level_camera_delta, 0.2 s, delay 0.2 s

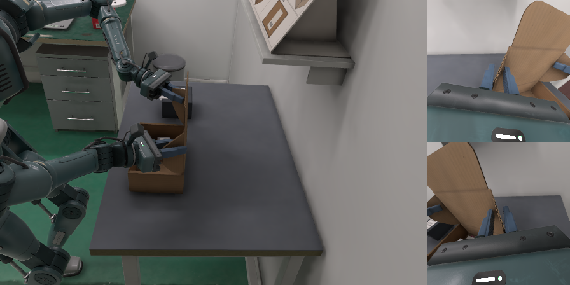R -41 607 726, 87 17 47, 47 1 -88, 21. L -51 605 966, 89 17 -42, -42 0 -91, 20. Base. Camera 1605, 5 63 78, 100 -8 0

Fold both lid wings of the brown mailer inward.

R505501492500488500499 L504501509501511501499
